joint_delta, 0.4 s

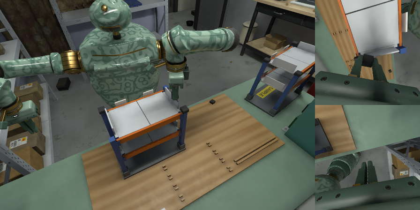R joints 141 76 -115 116 -118 125 -19, 392 -380 292, 0 0 -100, 25 -97 0, 4. L joints 127 43 -88 108 -111 132 -82, 415 187 373, 0 1 -100, -98 21 1, 26. Torso joints 301. Base. Camera 883 43 813, -69 11 -71, 20 98 -5

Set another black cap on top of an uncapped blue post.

R500500500500501500500503 L488288480312521437296474 B500500500
